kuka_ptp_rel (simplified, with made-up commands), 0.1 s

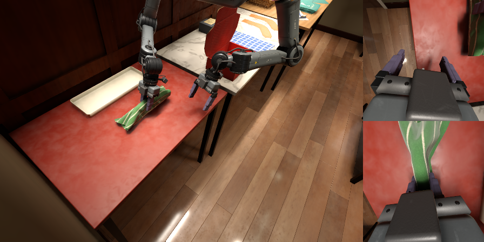R joints 3 18 -35 99 -17 -78 65, 433 -125 53, 31 -5 -95, -17 -98 0, 31. L joints -10 29 -29 124 -42 -70 58, 335 109 120, 38 -18 -91, -42 -91 0, 94. Torso joints 561. Base. Camera 987 317 746, -60 -26 -75, -46 88 6

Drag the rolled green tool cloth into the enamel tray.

R: PTP_REL {A1 -1.88, A2 -1.22, A3 3.78, A4 3.17, A5 -1.79, A6 -2.40, A7 -1.91}
R: GRIP(20.6)
L: PTP_REL {A1 0.03, A2 0.01, A3 -0.08, A4 -0.01, A5 0.08, A6 -0.01, A7 -0.01}
